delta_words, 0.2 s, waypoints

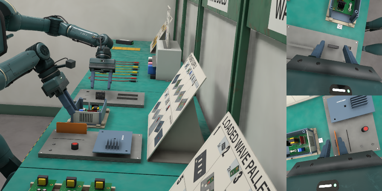R -212 411 1252, 53 85 -1, -2 0 -100, 25. L -160 436 1664, -1 82 -57, -100 0 2, 60. Base. Camera 508, 1 27 96, 100 -5 0

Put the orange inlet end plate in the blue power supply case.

R left 2 down 14 near 4 tipaway 0 L right 0 B500500500
